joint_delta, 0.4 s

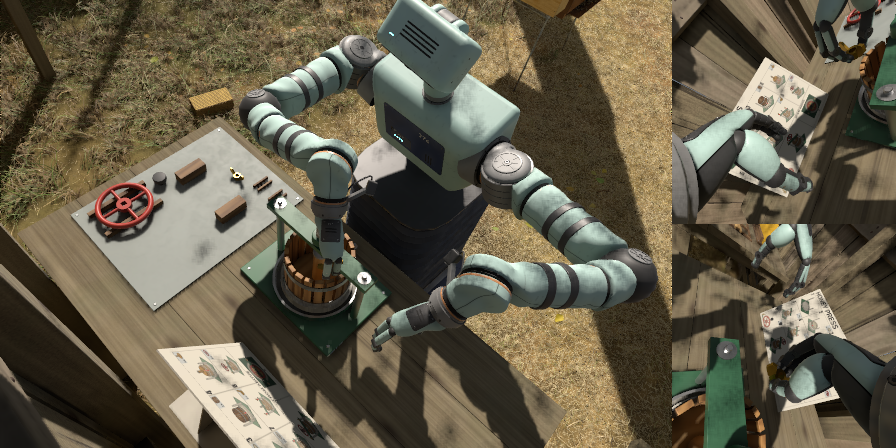R joints 108 25 -53 88 99 -98 67, 530 129 239, 0 -1 -100, 68 73 0, 10, tips 12 28 103, 19 51 105, 3 52 105. L joints 95 99 -58 109 124 -77 34, 543 316 258, -1 0 -100, -91 42 0, 66, tips 13 0 105, 17 -79 106, 4 -79 105. Torso joints 123. Base. Camera 871 415 1042, -43 -36 -83, -73 68 8

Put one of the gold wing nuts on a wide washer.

R530435489495501511513490t505519492i498485494m501492496 L501499500500499499501500t500500500i500500500m500500500 B500500500
